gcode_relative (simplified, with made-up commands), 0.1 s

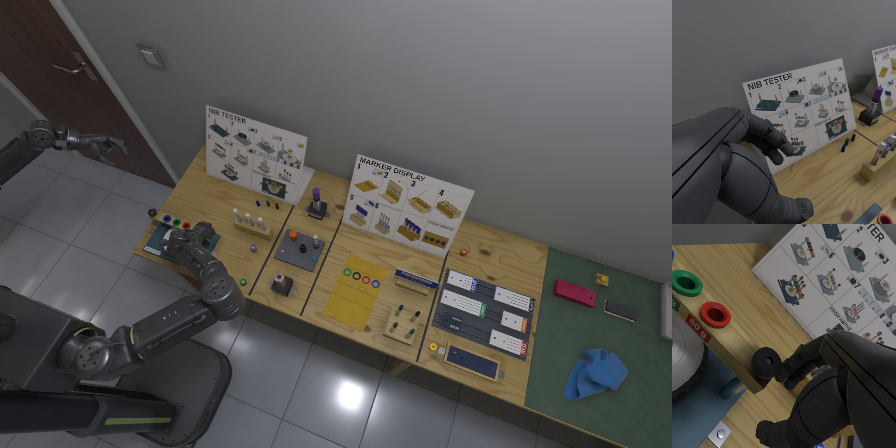R 525 -140 121, 0 0 -100, 99 13 0, 38, tips 12 14 104, 19 64 105, 5 65 106, -8 33 56, -18 33 50. L 612 153 350, -17 -62 -77, -97 26 0, 41, tips 13 -13 105, 20 -66 106, 5 -66 105, -9 -34 55, -18 -32 50. Base. Camera 165 -775 1382, 41 16 -90, 36 -93 0

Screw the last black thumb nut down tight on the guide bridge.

T1 G91 G1 X-0.5 Y0.5 Z0.3 A0.0 B0.0 C0.0 S29.4
T1 M100 (index) 1.2 -0.5 -0.2
T2 G91 G1 X-0.6 Y0.6 Z0.2
M100 (base) -0.4 0.2 0.1
